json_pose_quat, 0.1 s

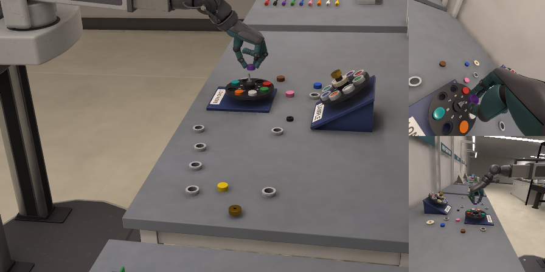R 715 -19 123, 0 -1 -100, 97 25 -1, 18, tips 15 31 122, 24 63 123, 7 65 123, -8 30 71, -17 31 63. Base. Camera 1009 -1847 831, -21 87 -45, 98 20 -7
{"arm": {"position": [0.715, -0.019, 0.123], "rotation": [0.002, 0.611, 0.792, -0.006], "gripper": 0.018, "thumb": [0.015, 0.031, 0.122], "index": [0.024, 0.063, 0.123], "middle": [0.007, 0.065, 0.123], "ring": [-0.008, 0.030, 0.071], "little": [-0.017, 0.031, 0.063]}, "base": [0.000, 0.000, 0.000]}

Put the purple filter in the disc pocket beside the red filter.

{"arm": {"position": [0.728, 0.026, 0.099], "rotation": [0.000, 0.590, 0.808, -0.002], "gripper": 0.003, "thumb": [0.015, 0.037, 0.121], "index": [0.023, 0.061, 0.123], "middle": [0.006, 0.062, 0.122], "ring": [-0.008, 0.029, 0.070], "little": [-0.017, 0.031, 0.065]}}
